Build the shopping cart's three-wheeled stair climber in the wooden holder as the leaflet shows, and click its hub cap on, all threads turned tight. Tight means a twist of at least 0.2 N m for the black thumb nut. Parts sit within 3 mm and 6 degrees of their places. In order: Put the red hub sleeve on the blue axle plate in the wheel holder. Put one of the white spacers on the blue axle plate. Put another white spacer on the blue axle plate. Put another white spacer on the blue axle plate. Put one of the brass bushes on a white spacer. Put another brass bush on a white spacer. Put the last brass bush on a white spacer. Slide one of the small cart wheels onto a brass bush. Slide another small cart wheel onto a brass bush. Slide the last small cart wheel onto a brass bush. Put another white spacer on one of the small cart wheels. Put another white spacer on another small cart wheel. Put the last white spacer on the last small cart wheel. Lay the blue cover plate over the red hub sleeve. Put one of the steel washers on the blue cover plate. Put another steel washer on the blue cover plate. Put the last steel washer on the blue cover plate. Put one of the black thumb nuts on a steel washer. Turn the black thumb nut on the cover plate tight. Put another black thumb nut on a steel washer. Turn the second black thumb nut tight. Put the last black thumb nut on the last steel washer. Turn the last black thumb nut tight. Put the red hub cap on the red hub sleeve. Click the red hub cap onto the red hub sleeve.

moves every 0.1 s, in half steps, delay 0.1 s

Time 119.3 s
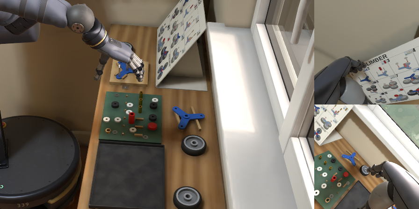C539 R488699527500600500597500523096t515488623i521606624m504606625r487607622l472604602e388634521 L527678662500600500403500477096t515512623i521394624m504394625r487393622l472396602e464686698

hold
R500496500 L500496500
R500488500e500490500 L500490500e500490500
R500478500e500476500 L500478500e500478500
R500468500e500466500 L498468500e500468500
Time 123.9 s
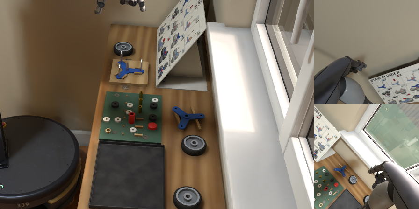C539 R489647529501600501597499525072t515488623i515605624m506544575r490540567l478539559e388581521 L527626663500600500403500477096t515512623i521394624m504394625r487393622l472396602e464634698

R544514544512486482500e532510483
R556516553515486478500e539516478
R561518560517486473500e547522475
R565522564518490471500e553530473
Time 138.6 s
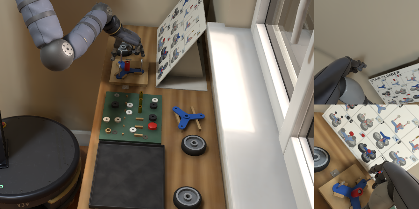C539 R494744620500600501595499531070t515489623i515605624m506543574r490540566l478539559e444690535 L527626662500600500403500477096t515512623i521394624m504394625r487393622l472396602e464633698

R496482486500498500500t500512502i500487502
R494466473500494500500t500516500i500482498
R493474467500494500500t500516497i500485496
R493492463500494500500t500511490i500487485
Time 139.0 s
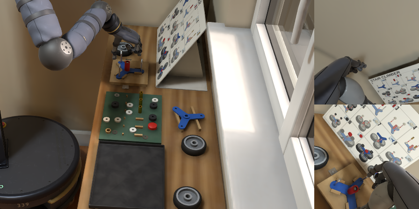C539 R493739616501600501594499534050t515501624i515589624m506543574r490540566l478539559e444688531 L527626662500600500403500477096t515512623i521394624m504394625r487393622l472396602e464633698

R488506443500490500500t501512484i501489485
R485512419500486500500t501510486i502490489
R480518402500482502500t501512491i502492496
R480522396500482502500t500507497i501495498m500500499r500500499
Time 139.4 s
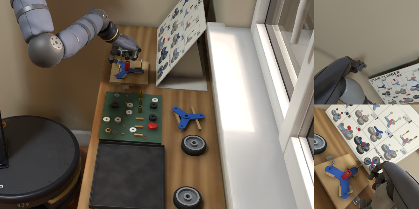C539 R490741603500600501591499541028t516516608i516575608m506543574r490540566l478539559e440678520 L528626663500600500403500477096t515512623i521394624m504394625r487393622l472396602e464633698

R479524394500482500500t500503499i500497500m500500501r500499500
R479524394500482500500t500502500m500500501r500499500
R479524394500480500500i500499501r500500501
R480524396500480500500t500503499i501494498m500500499r500501499
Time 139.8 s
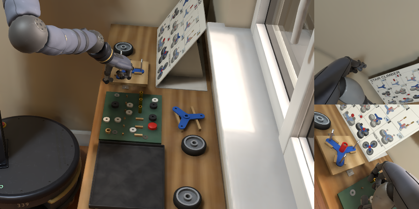C539 R486746580500600500584500554020t516522606i517571608m506543575r490540566l478539559e433658507 L527626662500600500403500477096t515512623i521394624m504394625r487393622l472396602e464633698

R480526396500482500500t501513496i502485494m500500497r500500497l501501498
R480526400500482500500t501500500i500501500m500500499r499500500l501500500
R483520420500486500500t500497501m500500501r500500501l500500501
R488514443500490500500
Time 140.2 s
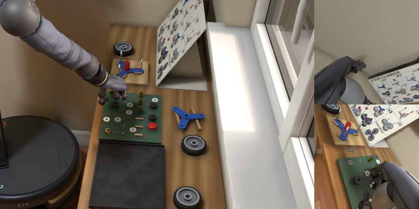C539 R482751558500600500576500565011t517528605i518565606m506543573r490540565l479539559e430644503 L527626662500600500403500477096t515512623i521394624m504394625r487393622l472396602e464633698

R491516461500492500500
R492518469500494500500
R493514477
hold
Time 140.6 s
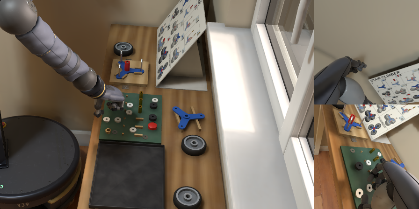C539 R480755549500600500573500569018t517524606i517570607m506543574r490540566l478539560e428642502 L527626662500600500403500477096t515512623i521394624m504394625r487393622l472396602e464633698

R500502498
hold
hold
R500520500
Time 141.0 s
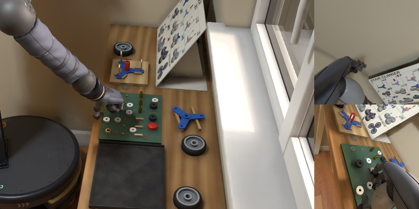C539 R480755549500600500573500569018t517524606i517570607m506543574r490540566l478539560e427643502 L527626662500600500403500477096t515512623i521394624m504394625r487393622l472396602e464633698

R500540500
R500540502
R500528500
R500514500
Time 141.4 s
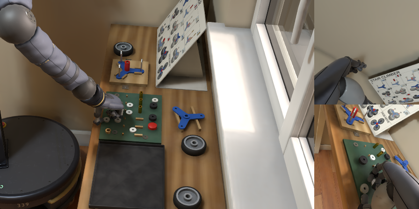C539 R480762549500600500573500569018t517524606i517570607m506543574r490540566l478539560e427649503 L527626662500600500403500477096t515512623i521394624m504394625r487393622l472396602e464633698

hold
hold
hold
Rt501504500i500497501
Ri500496501
